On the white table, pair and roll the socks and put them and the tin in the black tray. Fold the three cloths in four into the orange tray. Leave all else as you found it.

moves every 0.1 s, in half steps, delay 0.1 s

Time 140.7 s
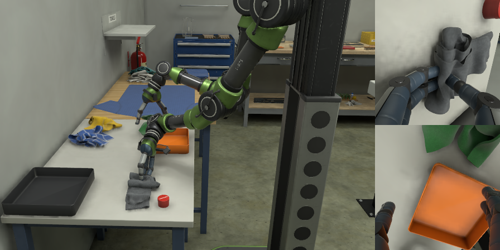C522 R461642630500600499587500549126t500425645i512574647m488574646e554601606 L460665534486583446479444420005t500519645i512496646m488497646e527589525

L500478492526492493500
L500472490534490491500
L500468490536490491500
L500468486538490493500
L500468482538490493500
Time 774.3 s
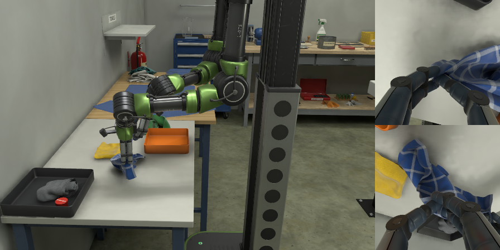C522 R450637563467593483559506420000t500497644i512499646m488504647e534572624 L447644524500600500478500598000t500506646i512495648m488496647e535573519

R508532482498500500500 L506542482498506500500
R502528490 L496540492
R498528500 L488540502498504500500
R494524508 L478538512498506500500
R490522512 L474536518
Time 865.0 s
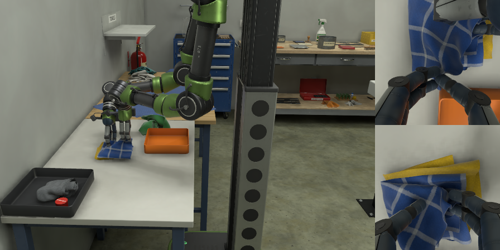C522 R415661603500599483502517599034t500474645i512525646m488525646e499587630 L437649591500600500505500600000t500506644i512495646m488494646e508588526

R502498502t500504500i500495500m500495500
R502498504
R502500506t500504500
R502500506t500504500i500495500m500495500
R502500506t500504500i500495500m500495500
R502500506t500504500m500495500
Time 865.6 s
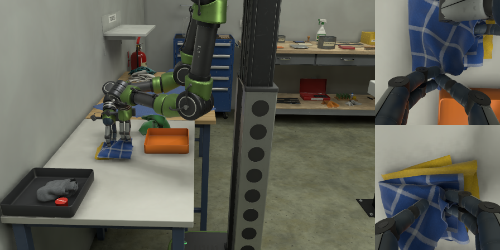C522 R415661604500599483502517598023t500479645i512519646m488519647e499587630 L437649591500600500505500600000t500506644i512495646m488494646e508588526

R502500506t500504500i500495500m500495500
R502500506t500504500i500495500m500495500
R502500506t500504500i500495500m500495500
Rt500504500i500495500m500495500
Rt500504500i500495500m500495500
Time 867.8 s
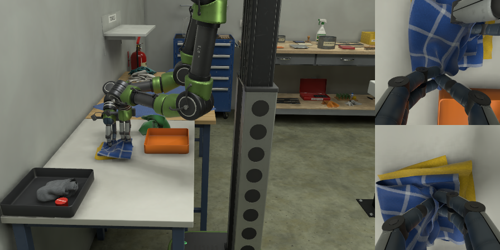C522 R415662605500598482502518598000t500489646i512504647m488505648e499587631 L437649591500600500504500600000t500506644i512495646m488494646e508588526

R492492506482504500500 L498512520500482506500
R488490506478504500500 L498514526500478508500
R488492506478504500500 L499518530500478508500
R488494506478504498500 L497520532502480508500
R488496506480504498500 L497522532502482510500
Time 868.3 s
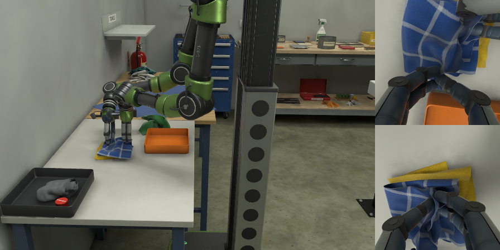C522 R413660606499595469504531595000t500489646i512504647m488505648e496586632 L436652596496600500491500600000t500506644i512495646m488494646e508588527

R488498506480504498500 L497526532502484510500
R490500506482504500500 L497528534502486510500
R490500506484504500500 L497528532502488508500
R492500504486504500500 L496522526502490508500
R494500502 L498514518
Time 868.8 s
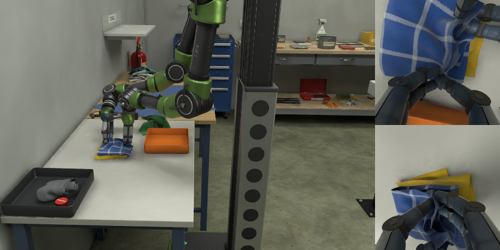C522 R410660607499590456507544590000t500489646i512504647m488505648e491585635 L434658604490599500480498598000t500506644i512495646m488494646e507588529

L500506508502496504500
R500500498498500500500 L502502502
R502500498
hold
hold
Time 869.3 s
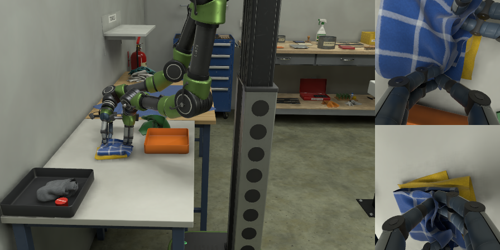C522 R409660607499588453508547588000t500489646i512504647m488505648e489584635 L434660605488599500478497597000t500506644i512495646m488494646e507588530

R502498500500500498500t500524487 L502500502t500482490
R502496502t500517491i500490494m500488493 L502500504t500490494i500508495m500507496
Rt500502497i500505498m500503497 L502498506t500504499i500494499m500495500
R502494504504500500500t500491499i500514499m500513498 L502498506t500515501i500485500m500486501
R500496506508500500500t500488500i500515500m500515499 L502498508t500517502i500483501m500484501
R500496508510500500500t500488501i500513501 L502500510
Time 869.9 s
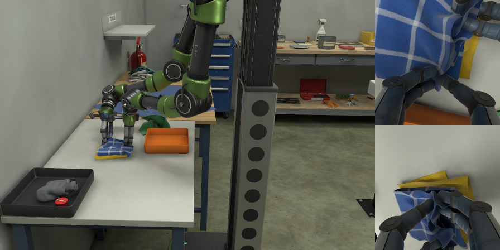C522 R409660608500589454508546589008t500487645i512511646m488511646e489584636 L434660606488599500478497597009t500513644i512488645m488487646e506588530

R500498510512500500500t500495501i500506501m500506501 L502498510t500506501i500494501m500494501
R500500514512500500500t500499500 L502498510t500501500
R498500516512500500500 L502498510
R498502520512500500500 L502498510m500501500
R498500522512500500500 L504496510
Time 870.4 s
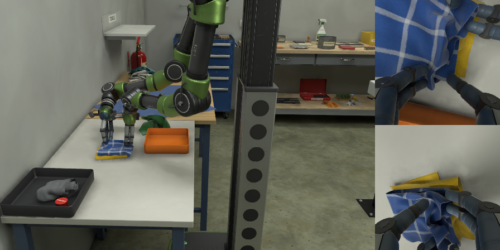C522 R409660611500592462509538592025t500479646i512520647m488520647e490584635 L434660609488599500478497597027t500522646i512478647m488478647e505587532

R498498524512500500500 L504492512
R500496524510500500500 L504490512
R500494524508500500500 L504486512
R500490522506500500500 L506478508
R500484522506500500500 L508468504
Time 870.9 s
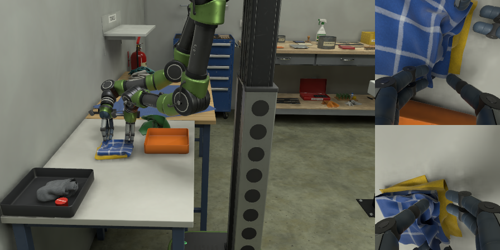C522 R408660617500595469509531595025t500479645i512520647m488520647e490584636 L435657612488599500478497597026t500522646i512478647m488479647e505587533

R500474520 L512456492
R504464520 L514446482
R506454518 L519440462
R510448516 L525440444
R512446514 L531450423
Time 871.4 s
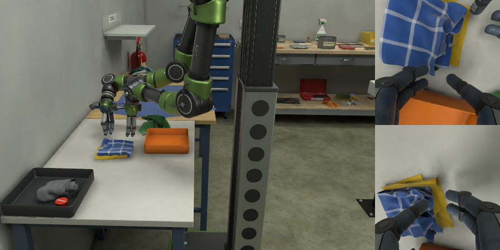C522 R408653621500596470509529595025t500479645i512520647m488520647e492585636 L437648608487599501478497597026t500522646i512478647m488479647e508588530

R514448512 L532460409
R516456508 L532472399
R516464506 L530480397
R514474504 L526488400
R510482502 L522492408
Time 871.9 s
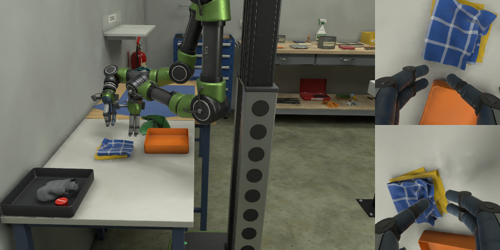C522 R412644624500596470509529595025t500479645i512520647m488520647e496586636 L444641587487599501478496597026t500522646i512478647m488479647e523589515

L515496424
L511498444
L505500466
L504500484
L502500496498500500500
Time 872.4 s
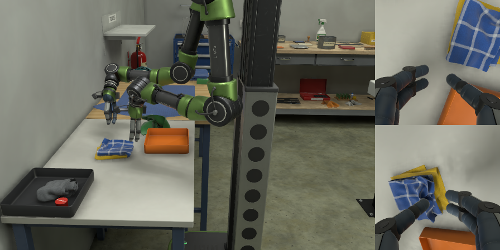C522 R412642624500596470509529595025t500479645i512520647m488520647e497586636 L446640575488599501478496597026t500522646i512478647m488479647e530588512

L502498500
hold
hold
R502498498502498502500t500492500i500508500m500508500 L502498498
R502498498502496504500t500483500i500517500m500516500 L502498496
R504498494506488508500t500477500i500523500m500523500 L502498490
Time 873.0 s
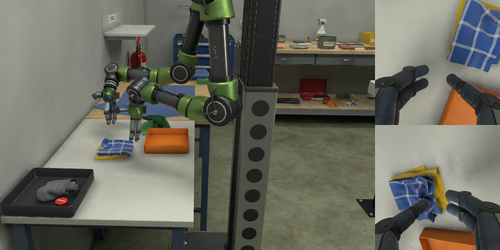C522 R412642624500596471508529595027t500478645i512521647m488521647e497586636 L446640575488599500478497597026t500522646i512478647m488479647e530588512

R504498492510480512500t500483500 L504498486
R504496488516472518500 L506498480
R506496488520466520500 L506498476
R506496486522464522500m500501500 L506496472
R506498486522462524500 L506496472
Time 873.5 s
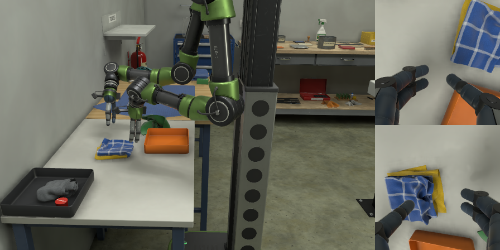C522 R412642623495598479492521597071t500456646i512544647m488544647e498587635 L446640572488599500478497597026t500522646i512478647m488479647e532587511

R504498486520462524500 L506496472
R504496486520462524500 L506496472
R506498486520462524500 L506496472
R506498488522462524500 L508496472
R506498488522462524500 L506496472
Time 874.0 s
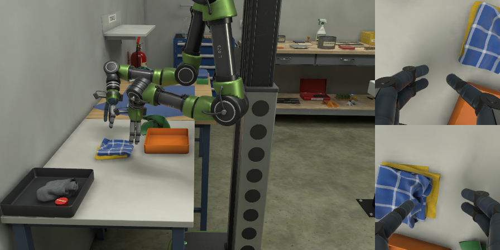C522 R412642620482598491463502593072t500455646i512544647m488544647e502587632 L447639566488599500478497597026t500522646i512478647m488479647e536587511

R506498488522462524500 L506496472
R508498486522462522500 L506496472
R506498488522462522500 L508496472
R508498488520462518500 L508498472
R508500488520462516500 L506498472
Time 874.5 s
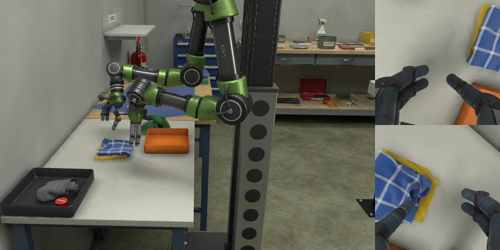C522 R413642618467594500440479577072t500455646i512544647m488544647e507588630 L448638560488599500478497597026t500522646i512478647m488479647e539586511

R508500488520462512500 L505498470
R508502488522460510500 L507496468
R508500488522460510500 L507496468
R508500488522460508500 L507496468
R510500486520462508500 L507498468
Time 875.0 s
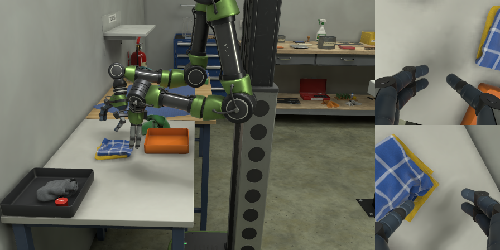C522 R414642615457590503422461549072t500455646i512544647m488544647e511589630 L449638553488599500478497597026t500522646i512478647m488479647e544585513

R508500488520462508500 L507498468
R510502488520462510500 L507498468
R508502488522462510500 L507496468
R510502488522462508500 L507496468
R508500488520462508500 L507496468
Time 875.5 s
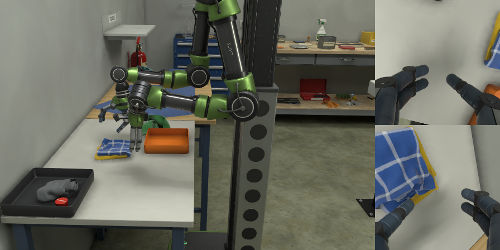C522 R415642612450587503415450519072t500455646i512544647m488544647e513589629 L451638546488599500478497597026t500522646i512478647m488479647e547584515

R508500488520462508500 L507498470
R508500488520460508500 L507498470
R508500490522460508500 L506498472
R508500490522462506500 L506498474
R508500490524462502500 L506498476
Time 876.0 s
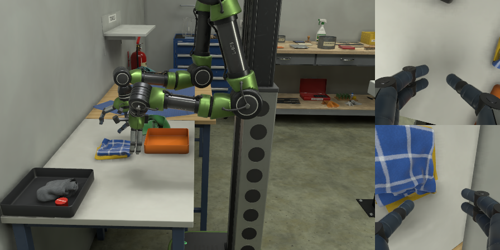C522 R416643610445584501417446490072t500455646i512544647m488544647e516589630 L452637540488599500478497597026t500522646i512478647m488479647e549583518

R506500490524464500500 L506498478
R504500490524464500500 L504498480
R504498490524464500500 L502498482
R504498490524462498500 L502500482
R504498490524462498500 L504500482
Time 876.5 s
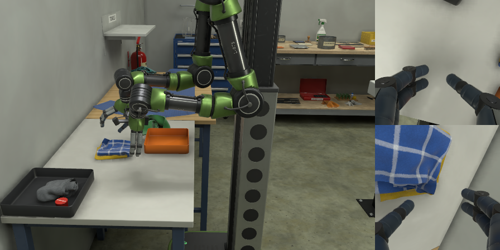C522 R417643608444583501424450458072t500455646i512544647m488544647e516589630 L452637536488599500478497597026t500522646i512478647m488479647e549583521

R506500490524462498500 L504500482
R506500490526464500500 L504498482
R506498490526464500500 L504498482
R504498490524464498500 L504498482
R504498490524462498500 L504500482
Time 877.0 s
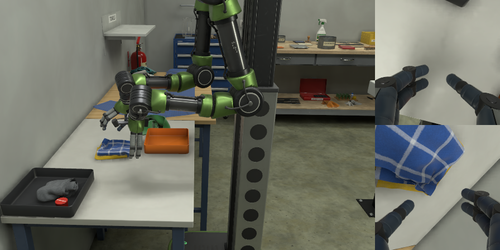C522 R418643606445584501439461431072t500455646i512544647m488544647e516589629 L453637532488599500478497597026t500522646i512478647m488479647e549583523

R504500490524462498500 L504500484
R504500490524462498500 L502500484
R504500492522462496500 L502498486
R502500492520462494500 L504498490
R502500492518462492500 L502498492
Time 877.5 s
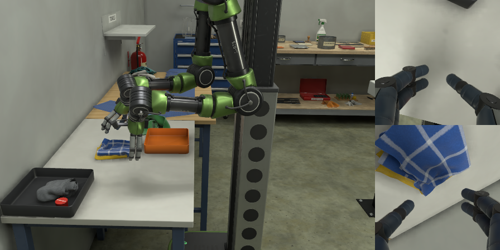C522 R418643603447585500461476411072t500455646i512544647m488544647e516589629 L453637528488599500478497597026t500522646i512478647m488479647e549583525

R502500492518462490500
R502500494518462490500 L502500496
R502502494518462488500
R502502494518462488500 L502500496
R502502492518460488500
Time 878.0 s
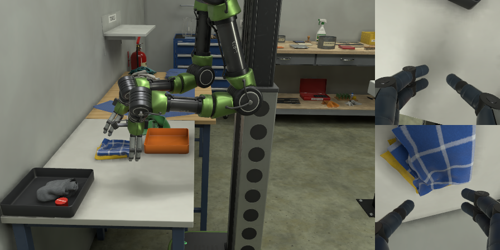C522 R419643602454589498487491401072t500455646i512544647m488544647e516589629 L453637527488599500478497597026t500522646i512478647m488479647e549583526

R502502492516460490500 L502498496
R502502494516460490500
R502502494516462488500 L502498496
R502500494518462488500
R502500492518462488500 L502500496
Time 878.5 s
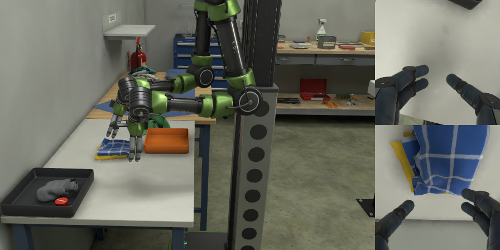C522 R419644600464593497518504402072t500455646i512544647m488544647e516589629 L453637526488599500478497597026t500522646i512478647m488479647e548583527

R502500492516462490500 L502500496
R502502492516460490500
R502502494514460490500 L502498498
R502504496512460490500 L502498498
R502504496510460490500
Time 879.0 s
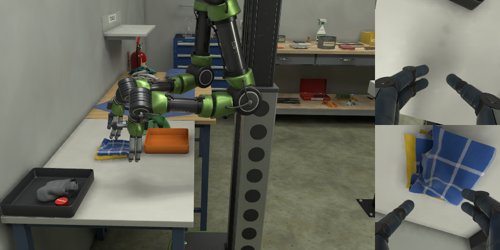C522 R419645598472596499544512411072t500455646i512544647m488544647e516589629 L453637525488599500478497597026t500522646i512478647m488479647e548583527

R500506498508460490500
R500506498506460490500
R500506498506460492500
R500506498504458492500 L502500498
R502506498504458492500
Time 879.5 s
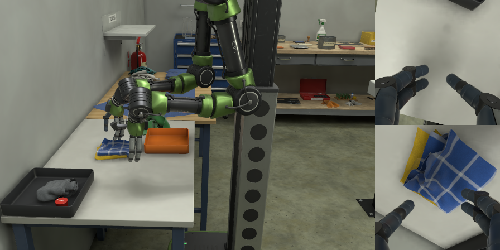C522 R419646598480598498569513429072t500455646i512544647m488544647e517589629 L453637525488599500478497597026t500522646i512478647m488479647e548583527

R502506498504458490500
R502506498506460490500
R500506500506460492500
R500506498506460492500
R502506498506458492500 L502498498
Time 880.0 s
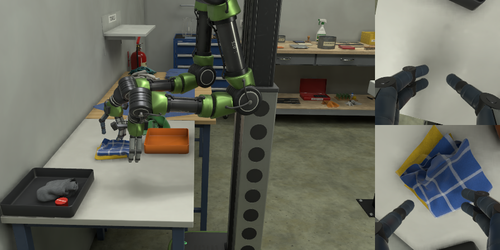C522 R419648597489599497589509456072t500455646i512544647m488544647e518589630 L453637525488599500478497597026t500522646i512478647m488479647e548583527

R502506498504458490500
R502506498504458490500
R500506498504460490500
R500506498504464492500
R500504498504470494500
